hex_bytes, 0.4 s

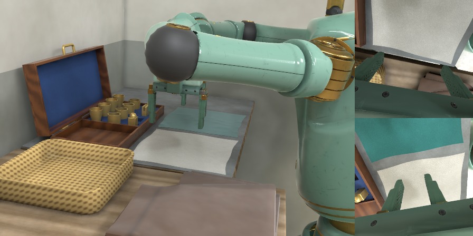R 60 308 1164, 1 100 0, 97 -1 -25, 41. L 13 300 952, 0 100 1, 97 0 -24, 110. Base. Camera 411, 2 29 96, 100 -5 0

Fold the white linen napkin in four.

7E581E87D800800800A0E80B81587D81A801801412800800800
